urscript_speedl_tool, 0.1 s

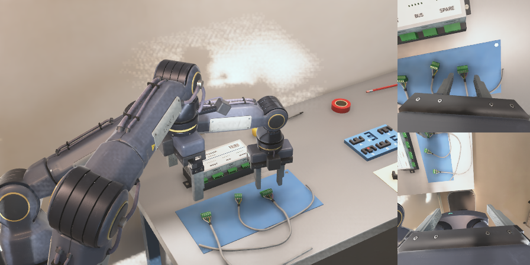R -62 725 860, 0 100 0, 44 0 -90, 110. L 142 988 1138, 0 100 1, 98 -1 19, 48. Camera 1892, -3 58 81, 100 5 0

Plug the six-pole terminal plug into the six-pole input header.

speedl(in_tool([0.000, 0.000, 0.000, 0.00, 0.00, 0.00]), a=5) # right
rq_move(0) # right
speedl(in_tool([0.000, -0.007, 0.006, 0.08, -0.04, -0.32]), a=5) # left
rq_move(144) # left
